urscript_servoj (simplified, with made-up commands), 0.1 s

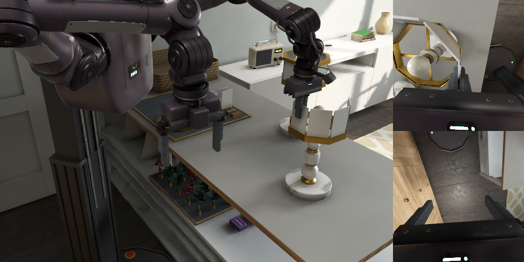R joints 160 54 -144 125 -78 33 -169, 383 -279 1160, 0 0 -100, 69 72 0, 110. L joints 112 28 -122 78 -73 23 -83, 574 198 1053, 0 0 -100, -66 -75 0, 2. Torso joints 805. Base. Camera 613 -943 1594, -27 83 -48, 95 31 -1
right: servoj([2.7866, 0.9462, -2.5079, 2.1893, -1.3534, 0.5774, -2.9548])
right: rq_move(0)
left: servoj([1.9612, 0.4823, -2.1289, 1.3678, -1.2753, 0.4041, -1.4457])
left: rq_move(250)
set_torso([0.805])
set_base([0.000, 0.000, 0.0000])

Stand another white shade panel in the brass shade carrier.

left: servoj([1.9609, 0.4785, -2.1289, 1.3633, -1.2770, 0.4064, -1.4470])
left: rq_move(209)
set_base([0.000, 0.000, 0.0005])
